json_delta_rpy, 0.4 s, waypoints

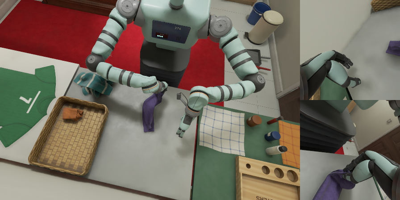R 348 20 62, 1 0 -100, -68 73 -1, 0, tips 13 27 104, 19 40 105, 2 38 105. L 553 148 113, 0 0 -100, -99 14 0, 40, tips 12 -13 105, 18 -65 106, 3 -66 106. Base. Camera 798 -2 883, -42 -3 -91, -20 98 6

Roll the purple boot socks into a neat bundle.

{"right": {"position": {"x": 55.4, "y": -28.5, "z": 8.0}, "rotation": {"roll": 0.0, "pitch": 0.4, "yaw": 12.3}, "thumb": {"thumb_x": 2.2, "thumb_y": 21.0, "thumb_z": -7.0}, "index": {"index_x": -2.9, "index_y": -13.2, "index_z": -6.4}, "middle": {"middle_x": 1.9, "middle_y": -6.0, "middle_z": -3.5}}, "left": {"position": {"x": 0.1, "y": 0.2, "z": -0.5}, "grip": 0.50, "thumb": {"thumb_x": 0.1, "thumb_y": 0.2, "thumb_z": 0.0}, "index": {"index_x": 0.1, "index_y": 0.1, "index_z": 0.1}, "middle": {"middle_x": 0.0, "middle_y": -0.1, "middle_z": 0.0}}, "base": {"forward": -0.1, "left": 0.0, "turn_left": 0.0}}
